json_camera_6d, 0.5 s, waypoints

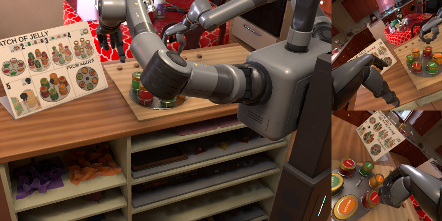R 29 -249 1656, -4 83 55, -94 -21 25, 27, tips 17 22 124, 25 65 125, 6 66 125, -14 42 56. L -166 -195 1309, 11 79 61, 48 49 -73, 94, tips 17 9 123, 29 -101 125, 6 -103 124, -13 -40 67. Base. Camera 870, 4 -84 -54
{"right": {"position": [0.029, -0.249, 1.656], "rotation": [-0.326, 0.510, -0.796, -0.944, -0.214, 0.250], "gripper": 0.027, "thumb": [0.017, 0.022, 0.124], "index": [0.025, 0.065, 0.125], "middle": [0.006, 0.066, 0.125], "ring": [-0.014, 0.042, 0.056]}, "left": {"position": [-0.166, -0.195, 1.309], "rotation": [0.871, -0.371, 0.320, 0.478, 0.495, -0.726], "gripper": 0.094, "thumb": [0.017, 0.009, 0.123], "index": [0.029, -0.101, 0.125], "middle": [0.006, -0.103, 0.124], "ring": [-0.013, -0.040, 0.067]}, "base": [0.000, 0.000, 0.000]}

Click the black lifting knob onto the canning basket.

{"right": {"position": [-0.023, -0.219, 1.597], "rotation": [-0.131, 0.541, -0.831, -0.990, -0.114, 0.081], "gripper": 0.012, "thumb": [0.019, 0.042, 0.119], "index": [0.024, 0.055, 0.122], "middle": [0.006, 0.056, 0.121], "ring": [-0.013, 0.042, 0.057]}, "left": {"position": [-0.166, -0.195, 1.309], "rotation": [0.871, -0.372, 0.320, 0.478, 0.495, -0.726], "gripper": 0.094, "thumb": [0.017, 0.008, 0.123], "index": [0.028, -0.103, 0.125], "middle": [0.006, -0.103, 0.124], "ring": [-0.013, -0.040, 0.067]}, "base": [0.000, 0.000, 0.000]}
